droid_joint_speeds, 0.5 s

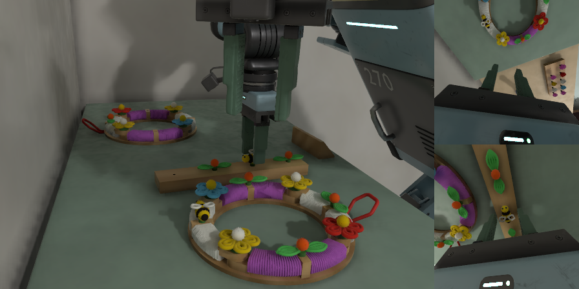R joints 142 11 -115 119 -83 62 92, 368 -12 49, 0 1 -100, 18 -98 -1, 45. L joints 139 63 -86 116 105 -103 116, 444 304 220, 1 0 -100, -87 49 -1, 36. Torso joints 324. Base. Camera 533 656 305, -13 -93 -33, -99 14 2

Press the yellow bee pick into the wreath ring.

[-0.02, -0.01, -0.02, -0.01, -0.03, -0.01, 0.01, 0.95, 0.00, 0.00, 0.00, 0.00, 0.00, 0.00, 0.00, 0.67, 0.000, 0.000, 0.000, 0.000]
